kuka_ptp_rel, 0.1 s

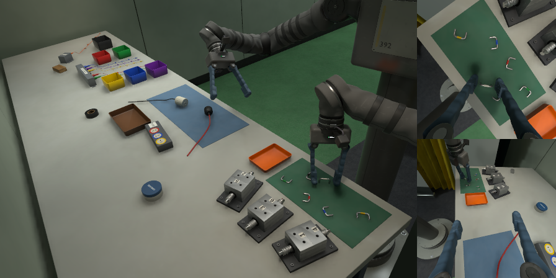R joints 6 57 15 105 134 -100 142, 487 -376 161, 37 70 -61, 93 -26 27, 124. L joints 62 13 -73 98 104 -139 -15, 510 17 24, 20 15 -97, 60 -80 0, 43. Camera 1127 309 667, -48 -64 -59, -74 66 -11

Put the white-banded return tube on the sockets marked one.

L: PTP_REL {A1 0.09, A2 0.06, A3 -0.10, A4 0.08, A5 0.05, A6 0.19, A7 0.07}
L: GRIP(3.0)
